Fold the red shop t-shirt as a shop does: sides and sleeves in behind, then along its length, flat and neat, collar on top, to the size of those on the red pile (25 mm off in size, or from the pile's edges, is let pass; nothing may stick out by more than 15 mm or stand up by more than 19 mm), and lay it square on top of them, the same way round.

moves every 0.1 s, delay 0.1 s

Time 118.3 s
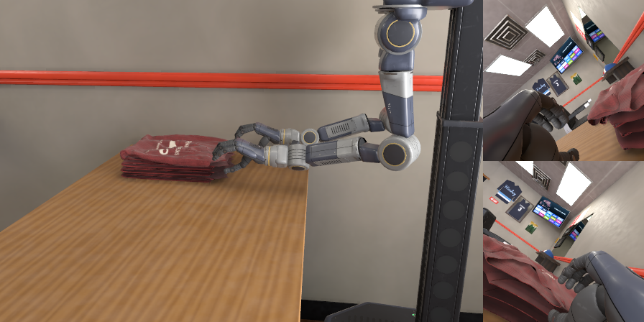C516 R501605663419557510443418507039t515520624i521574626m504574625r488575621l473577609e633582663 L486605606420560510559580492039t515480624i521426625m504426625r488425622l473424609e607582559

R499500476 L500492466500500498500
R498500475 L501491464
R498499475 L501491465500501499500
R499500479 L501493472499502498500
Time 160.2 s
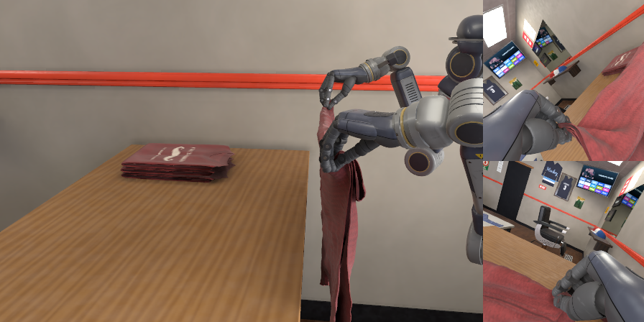C516 R562557593453585475412455511000t515541625i523551626m502549625r488547622l473548609e636597595 L540557443460584537562554444000t515453624i523443627m504453625r488453622l473451610e609589436

B503500500
B504500500
B504500500
B504500500
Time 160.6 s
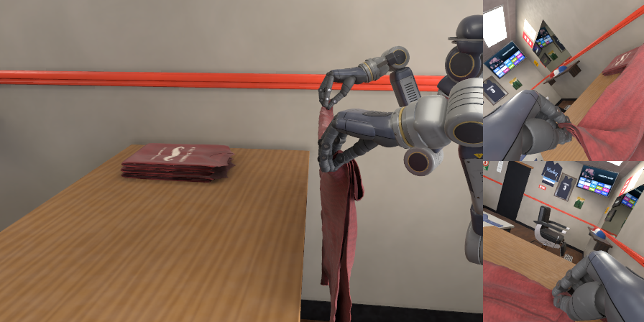C516 R561557593453585475412455511000t515541625i523551626m502549625r488547622l473548609e634597595 L539557443460584537562554444000t515453624i523443627m504453625r488453622l473451610e608589436

B505500500
B506500500
B506500500
B507500500
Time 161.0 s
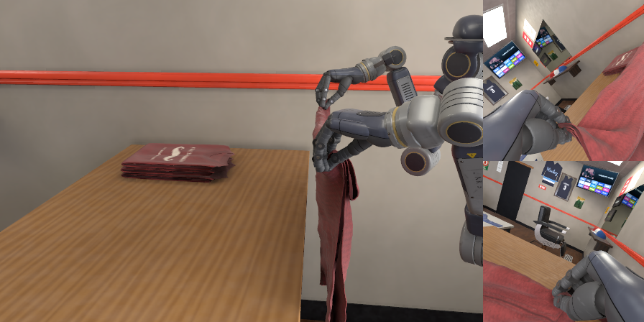C516 R559557593453585475412455511000t515541625i523551626m502549625r488547622l473548609e632597595 L537556443460584537562554444000t515453624i523443627m504453625r488453622l473451610e606589437

B508500500
B508500500
B509500500
B510500500
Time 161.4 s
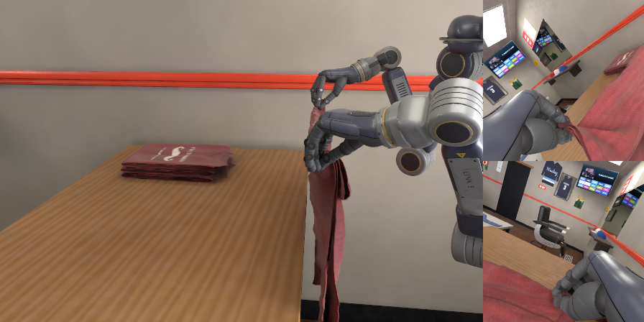C516 R555557594453585475412455511000t515541625i523551626m502549625r488547622l473548609e628597596 L533557444460584537562554444000t515453624i523443627m504453625r488453622l473451610e602589437

B510500500
B510500499
B511500499
B512500500
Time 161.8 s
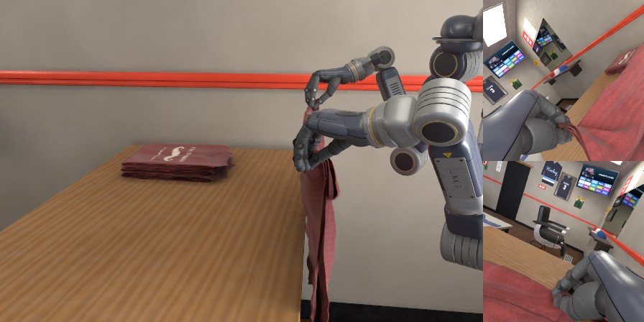C516 R551557594453585475412455511000t515541625i523551626m502549625r488547622l473548609e624597597 L529557445460584537562554444000t515453624i523443627m504453625r488453622l473451610e597589438

B513500500
B513500500
B513500500
B514500500
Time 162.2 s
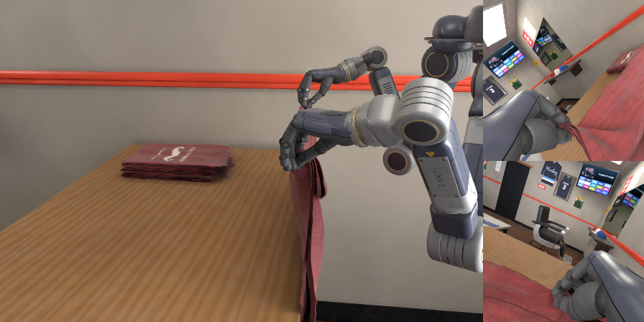C516 R545557595453585475412455511000t515541625i523551626m502549625r488547622l473548609e618597597 L523557446460584537562554444000t515453624i523443627m504453625r488453622l473451610e592589439

B514500500
B515500500
B515500500
B515500499
